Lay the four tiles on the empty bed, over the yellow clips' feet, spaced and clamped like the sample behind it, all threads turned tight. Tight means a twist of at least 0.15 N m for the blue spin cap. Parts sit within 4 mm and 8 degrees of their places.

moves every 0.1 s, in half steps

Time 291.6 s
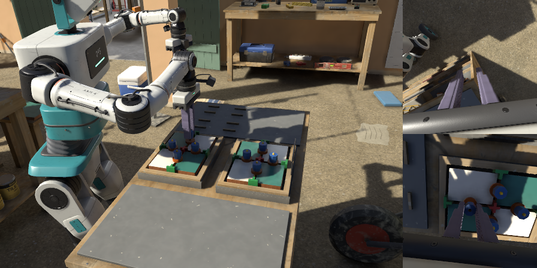C528 R487646522500600501461500408024e456590454 L476633645500600500564500577029e412576682

R502500501500536500500
R502500501501542498500
R500500500501566498500
R502500501502590501500
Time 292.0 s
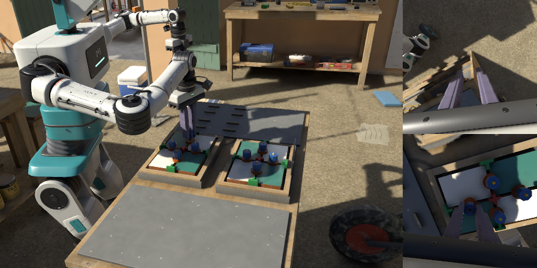C528 R487646522500600501426501432024e456591455 L477633645500600500564500577029e412576682

R502500501502576501500
R500500500500552500500
R500500500500540500500
R500500500500536500500
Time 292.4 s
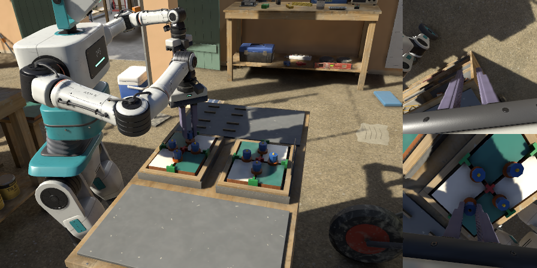C528 R487646522500600501405500467024e456593455 L477633645500600500564500577029e412576682

R500500500500536500500
R500500500500536500512
R500500500500536500500
R500500500500534500500
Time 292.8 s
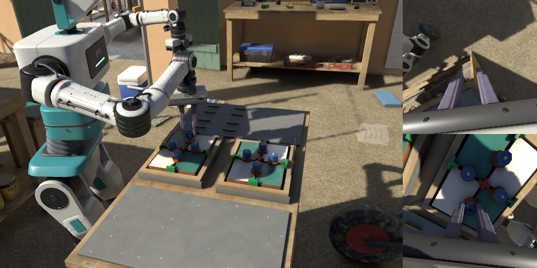C528 R487646522500600501400500494024e456593455 L477633645500600500564500577029e412576682

R500500500500522500500
hold
hold
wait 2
R500502500500452500500
